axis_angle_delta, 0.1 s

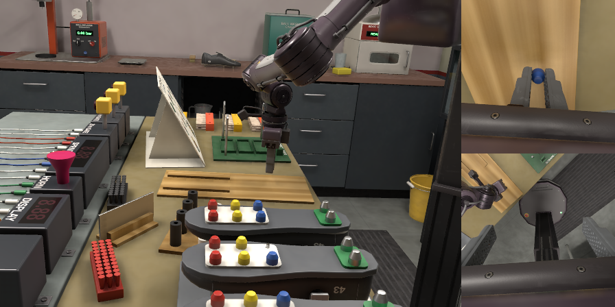R 376 23 589, 0 0 -100, 0 -100 0, 110. L 348 222 53, 0 1 -100, 42 -91 0, 15. Base. Camera -238 1269 487, 54 -78 -32, -81 -58 5

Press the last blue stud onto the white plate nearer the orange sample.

right position: 0.0 0.0 0.0; rotation: -0.74 0.66 -0.09 0.1
left position: -2.3 4.0 1.9; rotation: 0.00 0.93 -0.36 0.1; gripper: 0.0
base: 0.0 0.0 0.0
